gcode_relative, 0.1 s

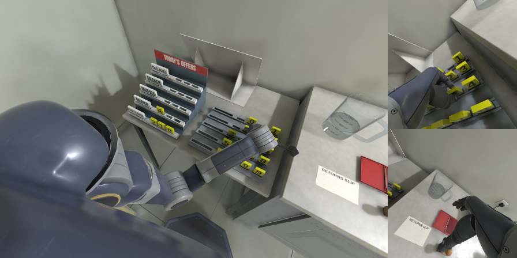R 516 -339 1119, 0 0 -100, 100 0 0, 96, tips 15 -12 123, 21 106 124, 4 106 125, -13 107 122, -28 104 102. L 529 -4 852, 3 0 -100, -100 -9 -3, 0, tips 16 -36 124, 17 -56 125, 6 -44 72, -10 -40 63, -21 -39 57. Base. Head 32 56. Camera 94 36 1470, 48 30 -83, 53 -85 0

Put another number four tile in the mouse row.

T2 G91 G1 X-0.2 Y1.1 Z11.0
T2 M100 (middle) 0.0 0.0 -0.9
T2 M100 (ring) 0.0 0.1 -0.9
